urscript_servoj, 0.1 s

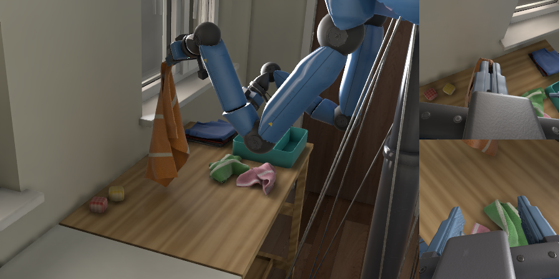R joints 6 -2 119 38 -92 -54, 486 -119 246, 38 58 -72, 84 -54 2, 79. L joints 3 24 129 28 -97 -14, 604 139 498, 75 -42 -51, -49 -87 0, 4. Torso joints 757. Base. Camera -154 1469 875, 39 -84 -39, -90 -43 4
servoj([0.0996, -0.0433, 2.0828, 0.6583, -1.6069, -0.9343]) # right
rq_move(41) # right
servoj([0.0494, 0.4207, 2.2572, 0.4838, -1.6999, -0.2477]) # left
rq_move(244) # left
set_torso([0.757])
set_base([0.000, 0.000, 0.0000])

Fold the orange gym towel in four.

servoj([0.0935, -0.0563, 2.0677, 0.6798, -1.5907, -0.9436]) # right
rq_move(39) # right
servoj([0.0866, 0.4249, 2.3006, 0.5258, -1.7197, -0.2393]) # left
rq_move(252) # left
set_base([0.000, 0.000, 0.0003])
